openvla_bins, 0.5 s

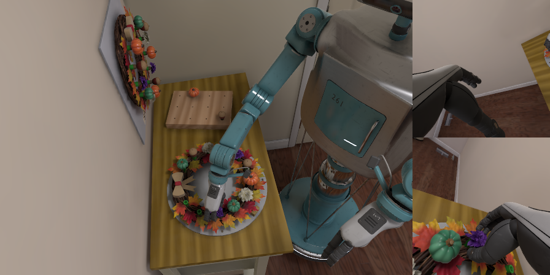R 38 259 1022, 10 60 79, -47 73 -50, 38, tips 15 19 124, 21 71 126, 4 73 125. L 314 233 653, 10 61 79, 83 -49 27, 96, tips 15 12 123, 21 -106 124, 4 -106 125. Base. Camera 1046, -10 -61 -79

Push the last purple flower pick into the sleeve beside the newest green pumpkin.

128 128 128 128 128 128 123 127 121 128 128 133 128 128 132 128 128 128 128 128 128 128 255 128 128 128 128 128 128 128 128 128 128 128 128
